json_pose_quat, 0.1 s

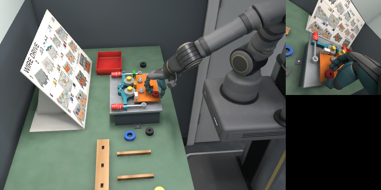R 401 72 928, 0 0 -100, 76 -65 -1, 31, tips 13 18 105, 20 61 105, 6 61 106. Base. Camera 507 832 1583, -6 -75 -66, -100 8 0
{"arm": {"position": [0.401, 0.072, 0.928], "rotation": [0.002, -0.909, -0.416, 0.001], "gripper": 0.031, "thumb": [0.013, 0.018, 0.105], "index": [0.020, 0.061, 0.105], "middle": [0.006, 0.061, 0.106]}, "base": [0.000, 0.000, 0.000]}

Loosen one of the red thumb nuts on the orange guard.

{"arm": {"position": [0.400, 0.073, 0.925], "rotation": [-0.002, -0.997, -0.071, 0.001], "thumb": [0.013, 0.017, 0.105]}}
